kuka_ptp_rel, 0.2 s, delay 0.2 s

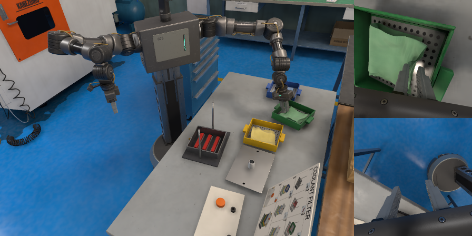R joints 136 58 -130 124 -78 20 -121, 412 -407 292, 0 0 -100, -100 -1 0, 49. L joints 88 66 -121 90 -42 -17 -134, 525 563 42, 34 15 -93, -85 -38 -37, 16. Torso joints 796. Base. Camera 1496 -347 1041, -75 18 -64, 30 95 -9

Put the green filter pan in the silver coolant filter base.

L: PTP_REL {A1 0.14, A2 -0.27, A3 0.02, A4 -0.33, A5 -0.77, A6 0.71, A7 0.24}
